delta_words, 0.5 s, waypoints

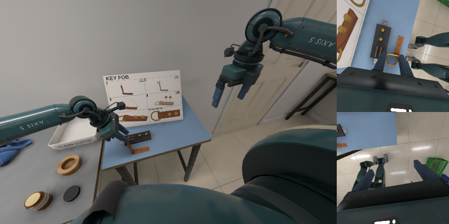R 215 237 325, 0 100 0, 92 0 39, 110. L -189 417 297, 38 92 12, 31 0 -95, 35. Base. Camera 525, 0 68 74, 100 0 0

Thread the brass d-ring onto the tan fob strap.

R right 0 L right 7 down 1 near 24 cw 3 tipright 1 close 8 B500500500
